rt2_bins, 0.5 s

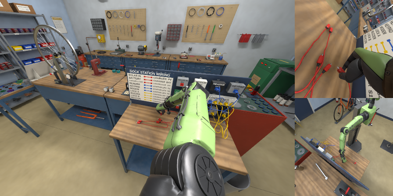R 314 -711 57, -9 -32 -94, 99 4 -10, 1, tips 16 36 124, 16 58 125, 7 45 63, -10 43 55. Base. Head -60 36. Camera 95 -76 702, 41 -70 -58, -86 -50 0

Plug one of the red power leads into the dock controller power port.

0 140 121 123 91 86 66 255 128 130 127 128 126 126 128 128 127 128 129 128 128 128 128 128 128
